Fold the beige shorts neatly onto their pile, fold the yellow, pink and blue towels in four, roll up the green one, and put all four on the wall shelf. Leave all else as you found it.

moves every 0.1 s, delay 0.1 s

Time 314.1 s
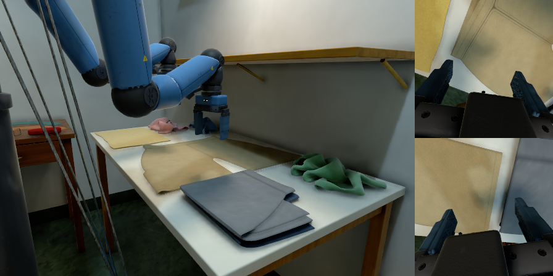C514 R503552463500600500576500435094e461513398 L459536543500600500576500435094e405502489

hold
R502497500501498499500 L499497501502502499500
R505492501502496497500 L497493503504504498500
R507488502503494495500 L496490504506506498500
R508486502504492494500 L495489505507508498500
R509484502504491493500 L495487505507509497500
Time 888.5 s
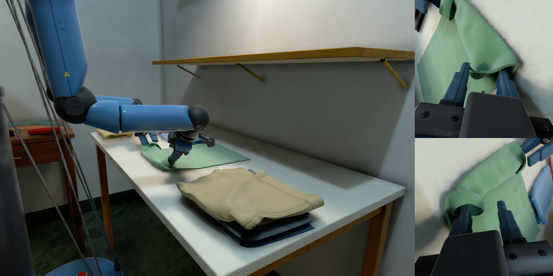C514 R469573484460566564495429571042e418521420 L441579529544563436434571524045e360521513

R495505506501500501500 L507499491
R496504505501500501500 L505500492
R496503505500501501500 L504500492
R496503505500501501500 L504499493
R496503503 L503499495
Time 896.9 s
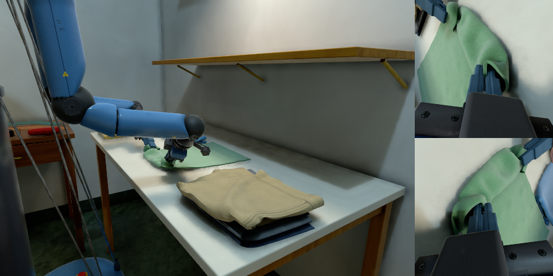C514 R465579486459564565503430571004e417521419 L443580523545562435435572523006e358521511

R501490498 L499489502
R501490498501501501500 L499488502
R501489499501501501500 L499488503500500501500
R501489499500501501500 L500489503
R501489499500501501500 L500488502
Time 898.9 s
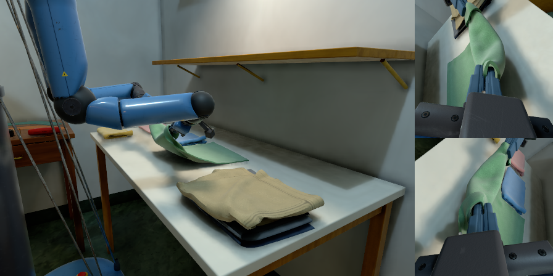C514 R470550485456545578535429561003e419521419 L445550529551545427430571495006e360521514

R505488501502503508500 L504488504493496501500
R504490502502503508500 L504489503493496502500
R504491502499505511500 L504491502491496505500
R504492501496505514500 L504492502489496508500
R504493501496505515500 L503493503488495510500
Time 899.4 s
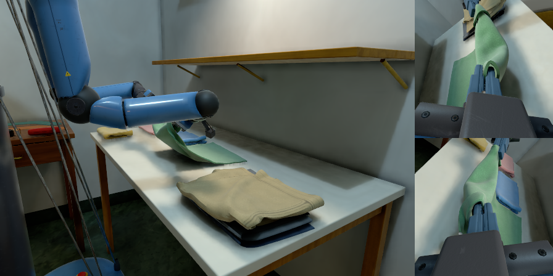C514 R473544486455536582552436557003e421521420 L448544531555537425427564478006e362521515

R504493501496505515500 L503494503487495511500
R503493501495505516500 L503493502487495511500
R503494501495505516500 L503493502488495511500
R504494501495505516500 L503493503488495511500
R504493501495505516500 L503494503488495510500
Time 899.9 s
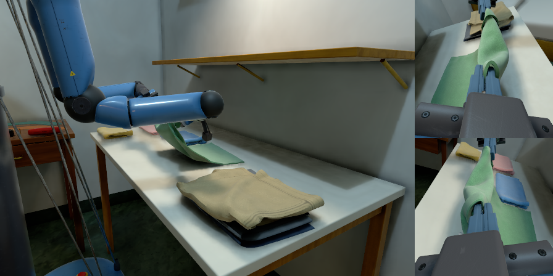C514 R475541487453530583572459555003e424520420 L449540532555530422419541458006e364520518

R504494502495505515500 L503494502488495510500
R503495502495505515500 L503494502488496511500
R503495502495505516500 L503495503488496511500
R504495501495505516500 L504496503488495511500
R505496501495505516500 L504496502488495511500
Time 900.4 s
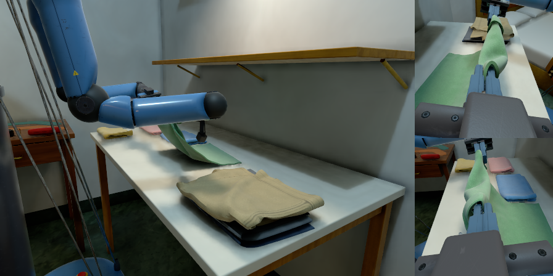C514 R477538488453524585585488550003e426520421 L451538534556523421418512445006e365520520

R504497502495505516500 L503497502488495510500
R504498502495505515500 L503498502488495510500
R504498502496504514500 L503498502489495510500
R503498501498503509500 L502498502493497506500
hold
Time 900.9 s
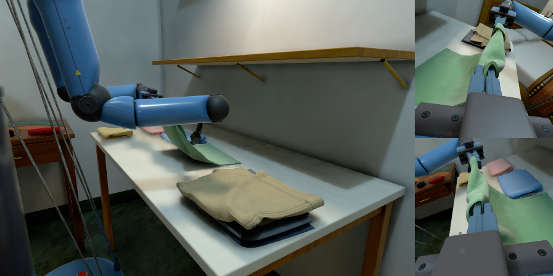C514 R480536489454518587589516543003e428520421 L453536535560518422423484438006e366520521

L500500500
R499500500
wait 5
R500500500496501507500 L501500500495499506500
R500501501493502513500 L501501500491498512500
R501501501492503515500 L501501500490497513500
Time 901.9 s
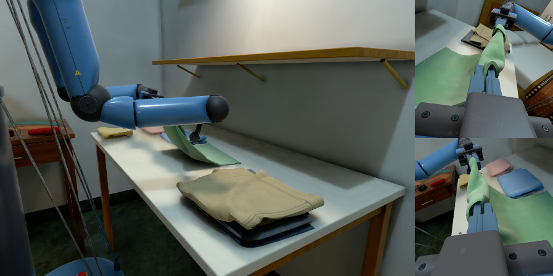C514 R480536489455518587589521541003e428520421 L454536535560517422424479438006e366520521

R502501501492503515500 L502501501490497513500
R502501501493503515500 L502501501490498513500
R501501501493502515500 L502501501490498513500
R501501501492502515500 L502501501490497513500
R501501501492503515500 L501501500489497513500
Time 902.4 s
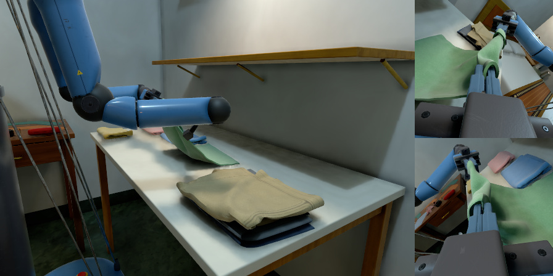C514 R480537489454517587580550532003e429520421 L455537535559517421436450442006e367519522

R501501501492503515500 L501502500489497513500
R501501501493503515500 L501501501490497513500
R502501501493503515500 L502501501490497513500
R502502500492502515500 L502501501490497513500
R502502500492502515500 L502501500490498512500
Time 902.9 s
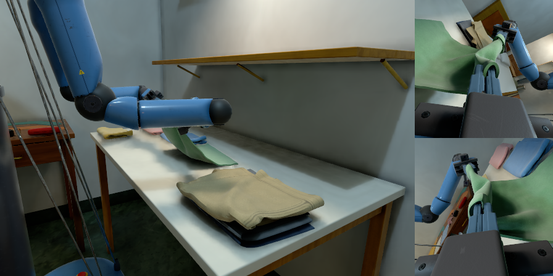C514 R481538490454516587564575519003e430519422 L455538536559517421456425451006e368519523

R501501501492503515500 L501502500490498512500
R501501501493503515500 L501502501490497513500
R501501501493503515500 L501501501490497513500
R501501501492503515500 L502500501490497513500
R501501501492502515500 L502501501489497513500
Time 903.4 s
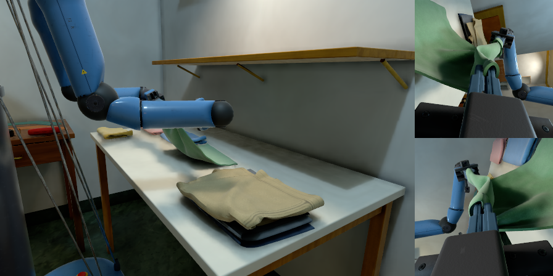C514 R482539490454515587540591505003e432519422 L456539536559516421478409465005e369519523

R502501501493502515500 L502501501489497513500
R502501501493503514500 L502501500490498513500
R502501501492503515500 L502501500490498513500
R501501501492503515500 L501501501490497513500
R501501501492503515500 L501501501490497513500
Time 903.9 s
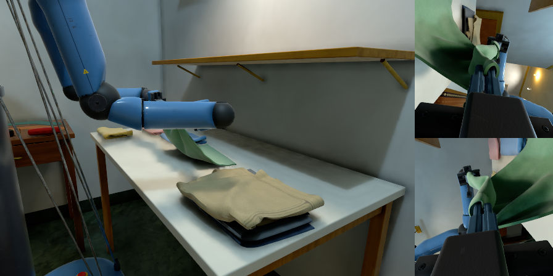C514 R483540491454515587513599490003e433519422 L458540536559515421504401484005e370519524

R501501501492503515500 L501502500490497513500
R502501501493502515500 L502502500490497512500
R502501500493502515500 L502501500490498512500
R501501500492503515500 L502501501489498513500
R501501501492503514500 L501501501489497513500
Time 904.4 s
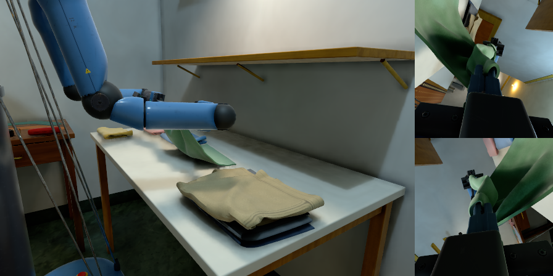C514 R484540491453514587484596476003e434518423 L458541537559515421528404503005e370518525

R501501501493503514500 L501501501490497513500
R502501501493503514500 L501501500491498512500
R501501500495502509500 L501500500494499507500
hold
hold
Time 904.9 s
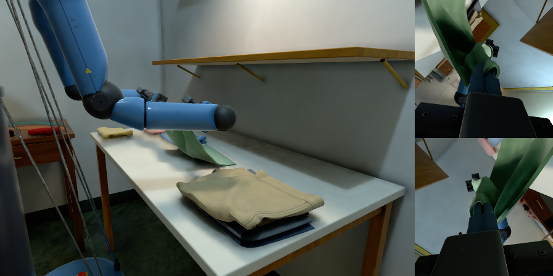C514 R485541492455514588461586466003e434518423 L459541537560514421547414520005e371518525

hold
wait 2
R500500501497501507500 L501501500496498506500
R501501501493502514500 L501502500491497512500
R501502501492503515500 L501501500489497514500
R501502501492503515500 L501501501490497514500
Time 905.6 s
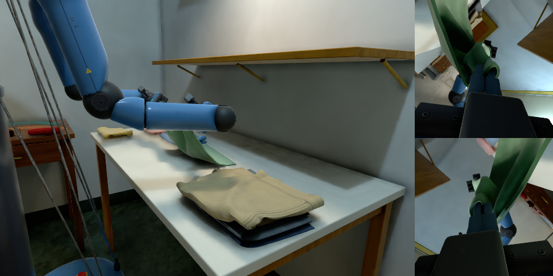C514 R485541492454514588452579463003e435518423 L459542537560514421554420527005e371518525

R501502501492503515500 L501502501490497514500
R501501500491503515500 L501502500489497514500
R501501500491503516500 L501502500489497513500
R501502501492503516500 L501502500490497513500
R502502501492503515500 L501501501490497514500
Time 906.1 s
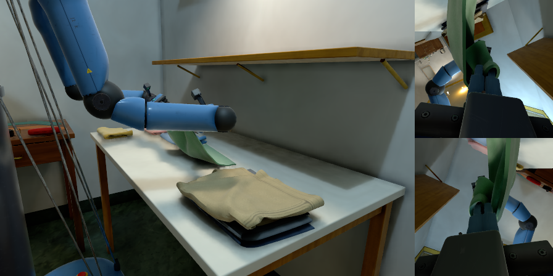C514 R485542492455515588432558456003e435518423 L460543537561515422569442543005e371518526

R501502501491503515500 L501501501490497514500
R501502501491503515500 L501502500490496514500
R501502501492503515500 L501502500490496514500
R501502500492504515500 L501502500489497513500
R500502500492504515500 L501502501489497513500
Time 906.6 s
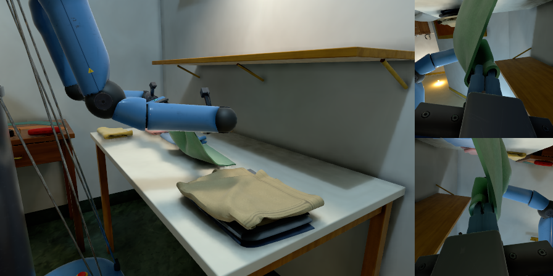C514 R486544493456516588416526453003e436518423 L461544538562516423578474557005e371518525

R500501501492503516500 L501502501490497514500
R501501501492503516500 L501501500490497514500
R501502501492503515500 L501501500490497513500
R501502501491503515500 L501502500490497513500
R501502501491503515500 L501502501489497514500
